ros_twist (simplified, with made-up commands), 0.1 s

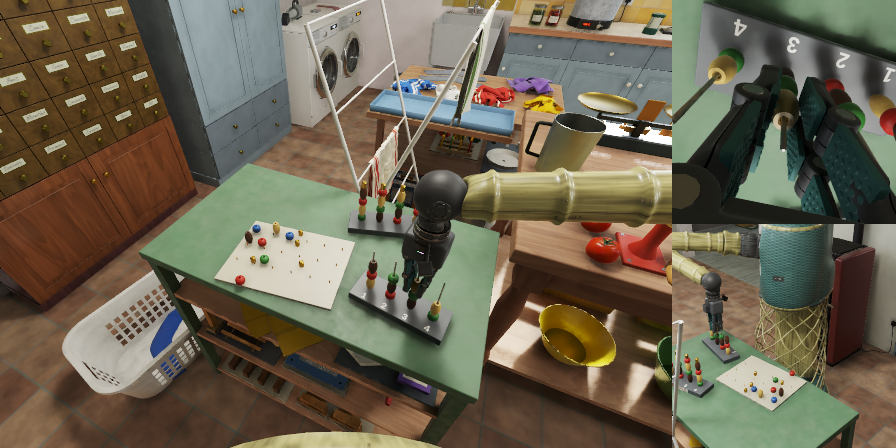R 560 -173 120, 0 0 -100, 54 84 0, 16. Base. Head 0 43. Camera 134 -1 680, 74 0 -68, 0 -100 0

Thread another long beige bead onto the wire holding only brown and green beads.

twist: {linear: {x: 0.001, y: -0.002, z: -0.015}, angular: {x: 0.00, y: 0.02, z: 0.01}}
gripper: {position: 0.034}
cmd_vel: {linear: {x: 0.000, y: 0.000}, angular: {z: 0.00}}
head: {pan: 0.00, tilt: 0.00}
